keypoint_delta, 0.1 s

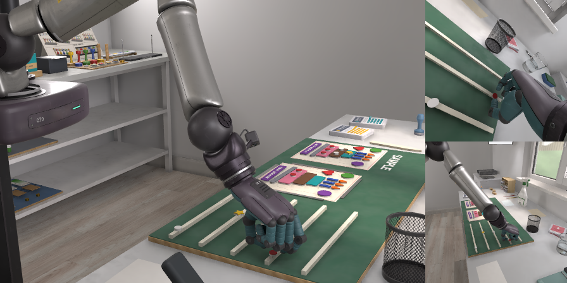R 97 443 847, 0 100 0, 85 0 -52, 12, tips 17 28 107, 17 66 108, 6 44 74, -10 40 66, -21 39 60. Camera 1216, 0 28 96, 100 1 0

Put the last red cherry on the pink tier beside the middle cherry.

R500506498501500500501500500t500500500i500500500m500500500r500500500l500500499
